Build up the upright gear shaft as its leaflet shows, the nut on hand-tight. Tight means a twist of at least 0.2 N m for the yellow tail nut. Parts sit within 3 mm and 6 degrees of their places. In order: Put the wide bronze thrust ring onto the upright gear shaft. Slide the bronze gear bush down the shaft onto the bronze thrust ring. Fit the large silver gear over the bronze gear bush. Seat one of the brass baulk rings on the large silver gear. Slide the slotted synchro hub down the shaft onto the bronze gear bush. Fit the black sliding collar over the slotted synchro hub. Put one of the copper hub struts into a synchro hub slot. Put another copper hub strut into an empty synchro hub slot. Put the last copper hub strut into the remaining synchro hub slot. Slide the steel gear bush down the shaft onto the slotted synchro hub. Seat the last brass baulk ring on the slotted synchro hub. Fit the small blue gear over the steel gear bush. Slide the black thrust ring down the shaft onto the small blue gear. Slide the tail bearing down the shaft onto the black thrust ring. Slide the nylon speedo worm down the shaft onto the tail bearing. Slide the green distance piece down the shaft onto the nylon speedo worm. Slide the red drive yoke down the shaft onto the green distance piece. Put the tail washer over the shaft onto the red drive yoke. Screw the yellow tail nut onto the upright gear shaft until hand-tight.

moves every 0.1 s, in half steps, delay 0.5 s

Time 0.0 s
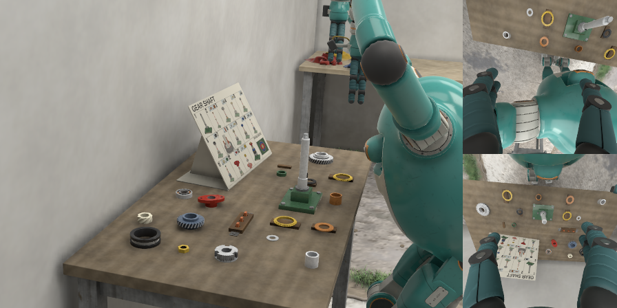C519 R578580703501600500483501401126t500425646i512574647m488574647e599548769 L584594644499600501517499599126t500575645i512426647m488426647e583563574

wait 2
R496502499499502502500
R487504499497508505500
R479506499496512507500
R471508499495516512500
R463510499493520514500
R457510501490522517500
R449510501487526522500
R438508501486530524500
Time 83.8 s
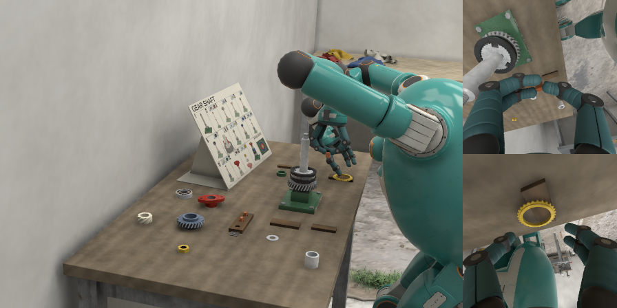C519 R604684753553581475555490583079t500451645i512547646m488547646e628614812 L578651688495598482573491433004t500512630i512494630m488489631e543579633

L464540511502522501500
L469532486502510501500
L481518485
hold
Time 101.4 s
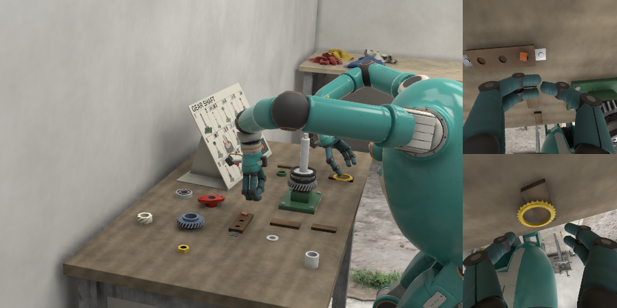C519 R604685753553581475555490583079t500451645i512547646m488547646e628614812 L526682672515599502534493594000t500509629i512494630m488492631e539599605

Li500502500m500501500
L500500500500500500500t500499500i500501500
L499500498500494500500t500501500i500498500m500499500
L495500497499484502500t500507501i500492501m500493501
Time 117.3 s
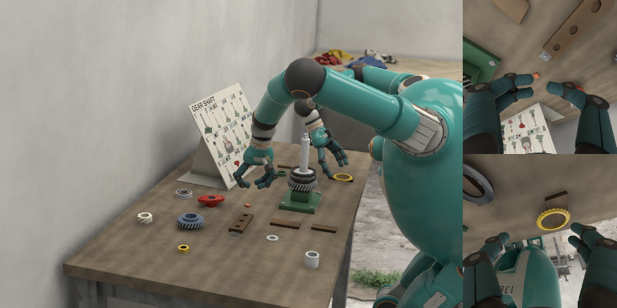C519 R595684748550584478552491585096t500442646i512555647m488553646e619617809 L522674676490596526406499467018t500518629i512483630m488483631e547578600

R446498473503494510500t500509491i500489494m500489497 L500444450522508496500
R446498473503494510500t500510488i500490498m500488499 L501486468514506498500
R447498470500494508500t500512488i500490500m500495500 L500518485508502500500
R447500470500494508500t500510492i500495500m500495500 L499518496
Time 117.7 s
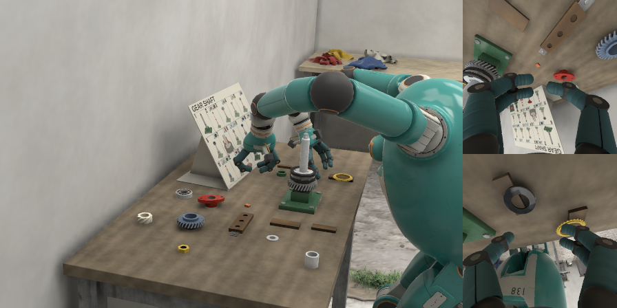C519 R582684742546587482548493587071t500450646i512539641m488537639e608619803 L522656664494589544404506474018t500518629i512483630m488483631e560581575

R446498468501492510500t500508496i500496500
R448498468501492510500t500506499 L500500500
R450498465503492510500t500505500i500498500
R451498463503492510500t500505500i500501500
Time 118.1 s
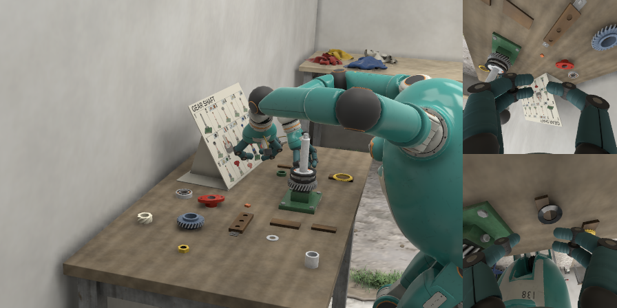C519 R570684736542590486544494590046t500462638i512526630m488524631e598620796 L522645654498582558402511481018t500518629i512483630m488483631e570586562

R451500463501494510500t500503499i500499499m500498499
R453500462499494511500t500505500i500499500m500499500
R455498461501492510500t500501500i500498500m500499500
R456498459501492510500t500501500i500500501
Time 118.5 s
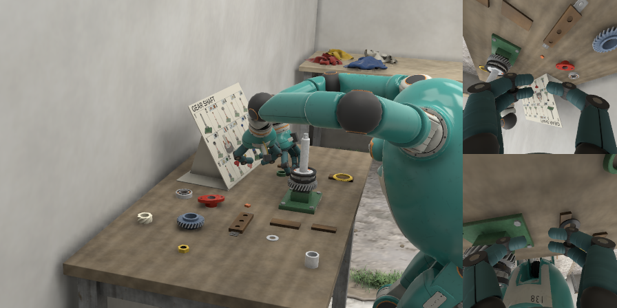C519 R558684729536592489539496592030t500473629i512519630m488519631e590621787 L522647653498581559402512481018t500518629i512483630m488483631e570587562

R456498457500492513500t500501500i500499500
R457498455500490513500t500502500i500501500m500501500
R457498455502490512500
R459500454501492510500
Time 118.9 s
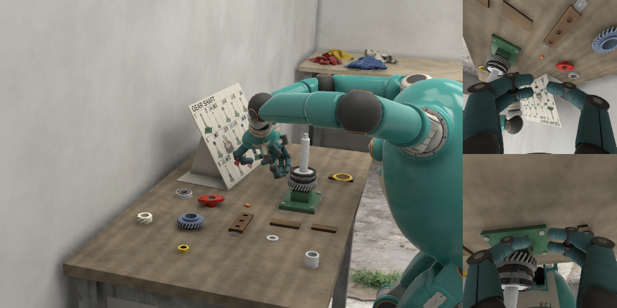C519 R547684721530595491534498594024t500478629i512519630m488518630e583621777 L522647653498581559403512481018t500518629i512483630m488483631e570587562

R459498454499492511500
R461500455500492513500
R461500455500492513500
R464502457499492511500i500499500
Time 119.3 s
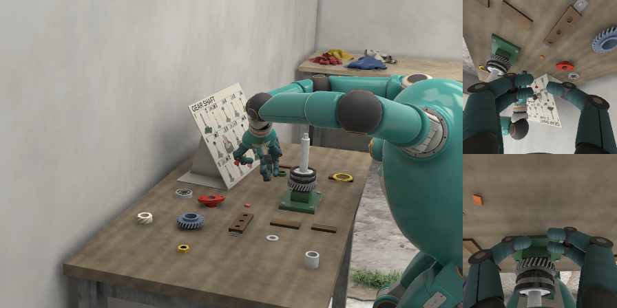C519 R537683711523597494527500596022t500479629i512518630m488518630e577620766 L522647653498581559403512481018t500518629i512483630m488483631e570587562

R467506460499492511500
R474514468498494509500
R481520479499496504500
R488524489499498502500
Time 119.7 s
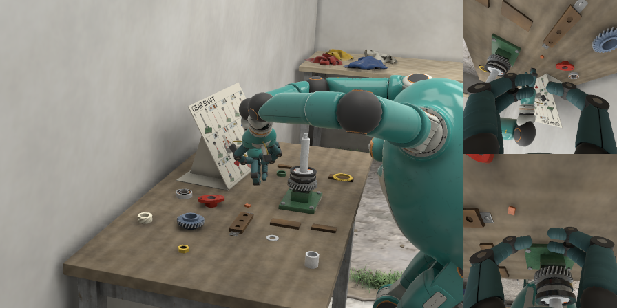C519 R528683701515599495521502598022t500480629i512519630m488519630e573620755 L522647653498581559403512481018t500518629i512483630m488483631e570587562

R494522494499498502500
R497514497
hold
hold
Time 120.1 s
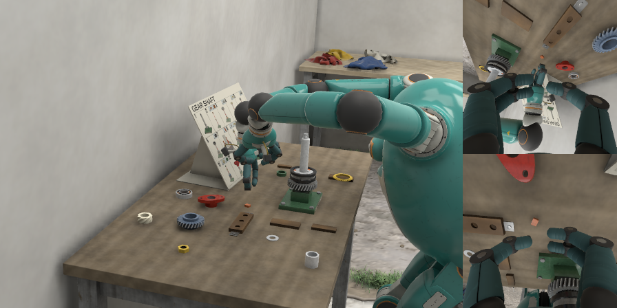C519 R520685693509600495515504599021t500480629i512518630m488519630e571620745 L522647653498581559403512481018t500518629i512483630m488483631e570587562

R499518502500498500500t500501500i500499500m500499500
R497536503
R498542501500496500500t500503498i500497499m500497499
R498538501t500501500i500499500m500499500
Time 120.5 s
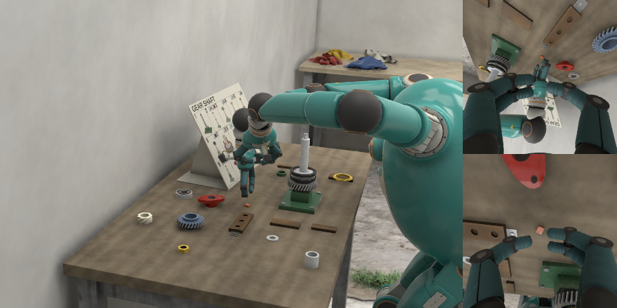C519 R519689691507600495513504599021t500480629i512518630m488519630e571622741 L522647653498581559403512481018t500518629i512483630m488483631e570587562

R498524501t500502499i500498499m500498499
R500508500t500500501i500500501m500500501
Rt500502500i500499500m500498500
Ri500498500
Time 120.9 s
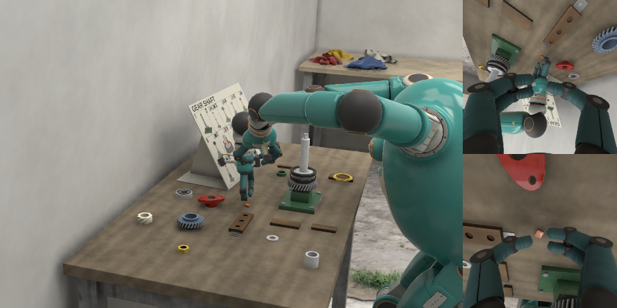C519 R518693691508600495513504599020t500481629i512517630m488518630e571625741 L522647653498581559403512481018t500518629i512483630m488483631e570587562

Rt500503499m500497499
Ri500497500
Rt500502499m500498499
Rt500502499m500498499
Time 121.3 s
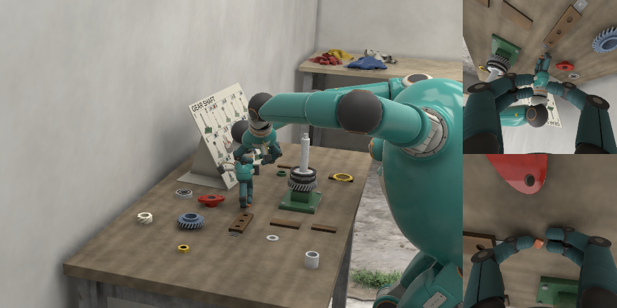C519 R518698691507600495511504599017t500483629i512516630m488517630e572627739 L522647653498581559403512481018t500518629i512483630m488483631e570587562

Ri500498500m500498500
Rt500502500m500498500
hold
Rt500501502i500498501m500498501
Rt500498502i500496501m500501501
hold
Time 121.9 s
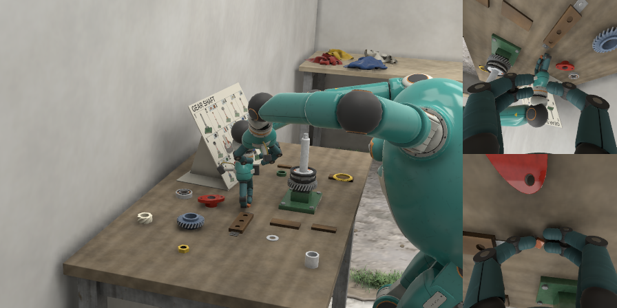C519 R518698691507600495511504599010t500486628i512512630m488513629e572627739 L522647653498581559403512481018t500518629i512483630m488483631e570587562

Ri500495500
Rt500501500i500501500m500499500
Rt500504498i500500499m500498499
Rt500505498i500499499m500496499
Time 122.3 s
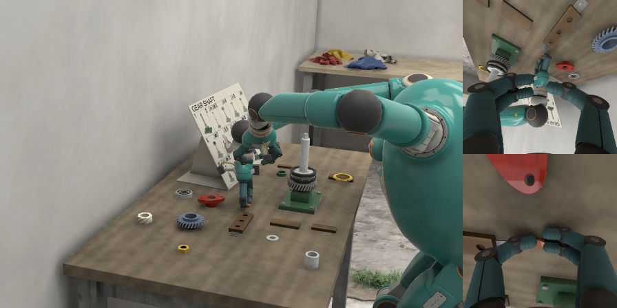C519 R518698691507600495511504599007t500487629i512511630m488512630e572627739 L522647653498581559403512481018t500518629i512483630m488483631e570587562

Rm500497499
hold
Rm500496499
Ri500499500
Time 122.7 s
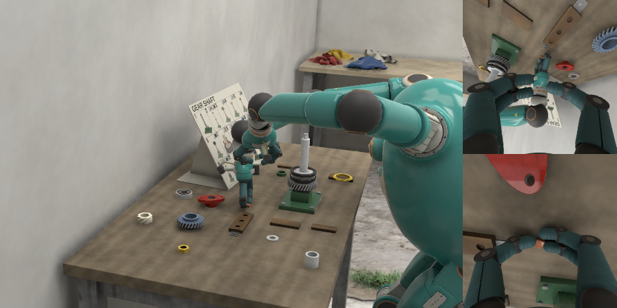C519 R518698691507600495511504599007t500486630i512507630m488512630e572627739 L522647653498581559403512481018t500518629i512483630m488483631e570587562

Rt500503499
Rm500496498
R500498500
R500484500
R498470501501498504500
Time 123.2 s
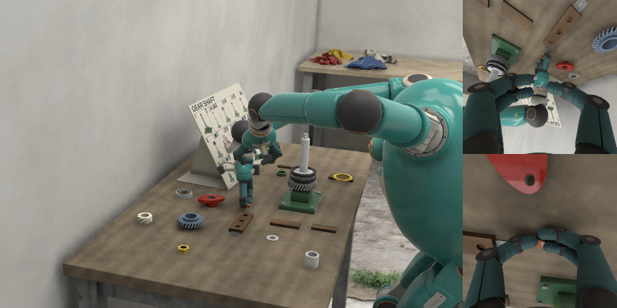C519 R518698691507600495511504599004t500488629i512506629m488512631e572627739 L522647653498581559403512481018t500518629i512483630m488483631e570587562

R494468502504488513500
R492478502506476521500
R488486502509468531500
R484492503508462539500
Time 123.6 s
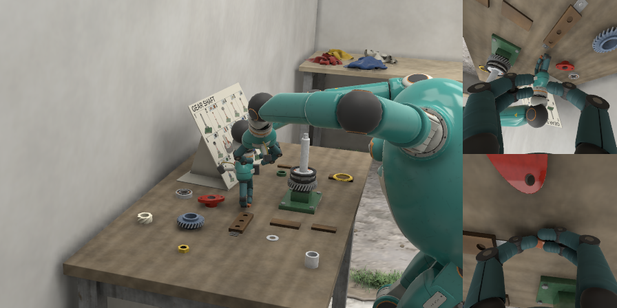C519 R518698691507600495511504599003t500488629i512505629m488512631e572627739 L522647653498581559403512481018t500518629i512483630m488483631e570587562

R483496505504458543500
R483498505503456543500
R487498504498456542500
R492498502494458543500
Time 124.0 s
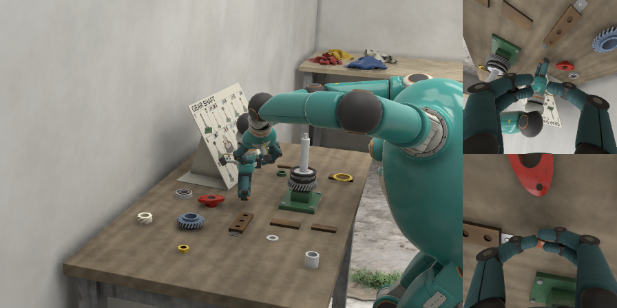C519 R516692691496600498498502600003t500488629i512505629m488512631e571623743 L522647653498581559403512481018t500518629i512483630m488483631e570587562

R499496502490458543500
R504498501485456540500
R508498500482456539500
R513500500481458539500
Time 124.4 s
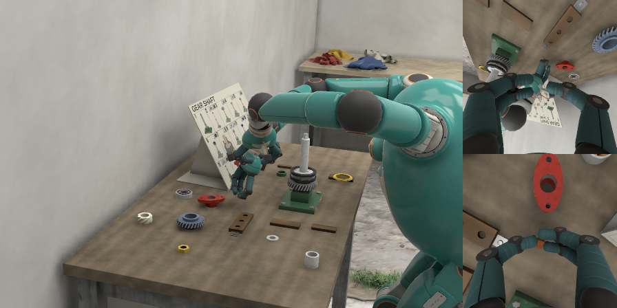C519 R512691692465594495467493594003t500488630i512505629m488512631e573620754 L522647653498581559403512481018t500518629i512483630m488483631e570587562

R518498497476458539500
R525500494473456535500
R527500494472454531500e553558545
R527502494469456530500e543548531
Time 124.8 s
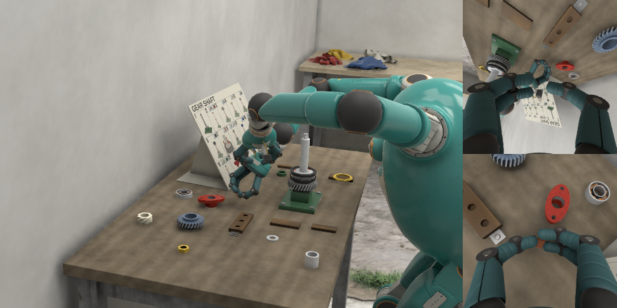C519 R512690692443577471441486580003t500488629i512505629m488512631e579623769 L522647653498581559403512481018t500518629i512483630m488483631e570587562

R523502493468462526500e519520513
R521508494472466519500e497502497
R510520497481480512500e490504488
R507536496492490507500i500499500m500496498e493518483
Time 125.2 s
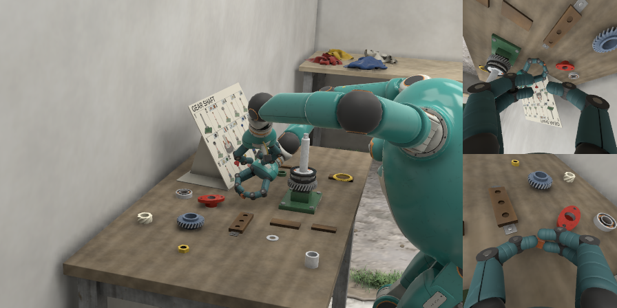C519 R517689690440553440422481560003t500488629i512505629m488512631e589634783 L522647653498581559403512481018t500518629i512483630m488483631e570587562

R501524498497496503500t500501500i500499500m500499500e498516488
R500508500t500499500i500501500m500501500
Rt500497500i500503500m500502500
Rt500496500i500505500m500504500
